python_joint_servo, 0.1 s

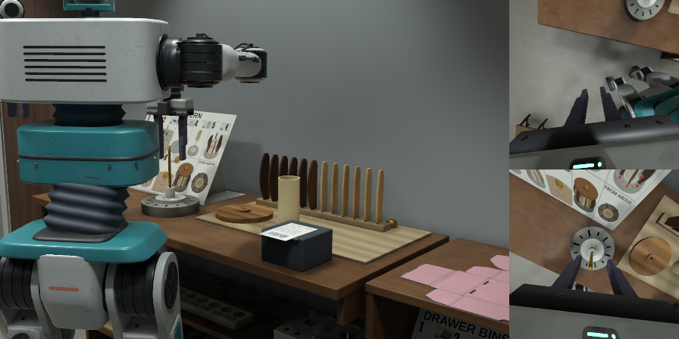R joints 87 15 -90 76 87 -88 76, 519 -45 166, 1 0 -100, -24 -97 0, 61. L joints 110 76 -84 132 111 -105 45, 299 300 308, 0 0 -100, -26 -97 0, 30. Torso joints 401. Base. Camera -1257 -539 482, 97 14 -19, 14 -99 0
right.servo_j([1.526, 0.253, -1.570, 1.327, 1.520, -1.543, 1.318])
right.gripper.move(0.061)
left.servo_j([1.928, 1.330, -1.469, 2.311, 1.945, -1.837, 0.778])
left.gripper.move(0.030)
torso.move(0.401)
base.move(0.000, 0.000, 0.000)

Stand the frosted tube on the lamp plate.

right.servo_j([1.597, 0.299, -1.527, 1.372, 1.582, -1.626, 1.325])
right.gripper.move(0.080)
left.servo_j([1.933, 1.327, -1.465, 2.307, 1.951, -1.842, 0.780])
torso.move(0.400)
